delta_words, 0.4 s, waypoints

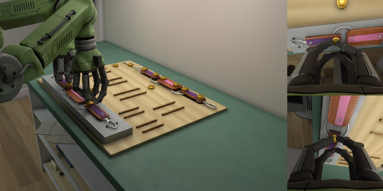R -143 369 748, 9 99 -7, 62 0 78, 4, tips 18 -10 144, 18 10 147, -18 6 146, -18 -5 147. L -271 369 889, -10 99 -6, 48 0 -88, 4, tips 19 8 145, 18 -11 148, -18 -7 146, -18 5 146. Base. Camera 442, 1 43 90, 100 -2 0

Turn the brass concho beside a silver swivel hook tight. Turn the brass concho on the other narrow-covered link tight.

R left 11 down 2 near 9 cw 47 close 4t500505498i500483492m500483492r500516492 L left 1 down 3 away 11 cw 47 close 4t500496498i500516493m500509496r500491496 B500500500
